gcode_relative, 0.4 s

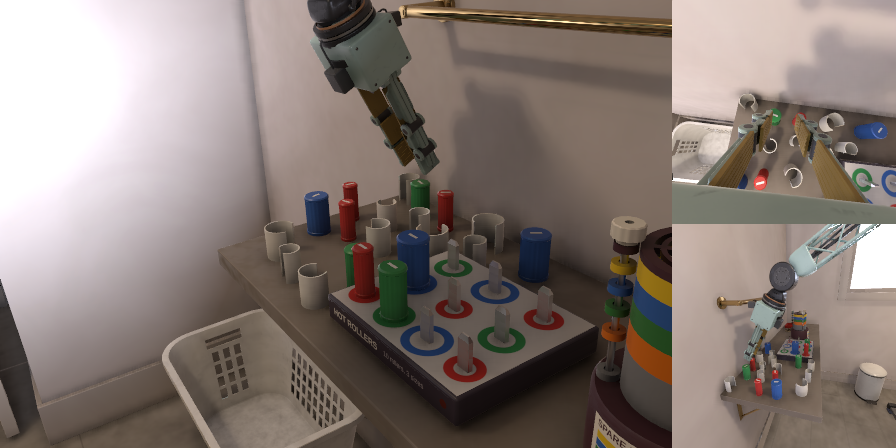R 1213 15 132, 47 -1 -88, 0 -100 0, 46. Camera 635 -748 439, 44 80 -41, 86 -51 -7

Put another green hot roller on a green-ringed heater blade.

G91 G1 X17.3 Y16.4 Z-6.0 A0.1 B-0.5 C0.3 S45.9
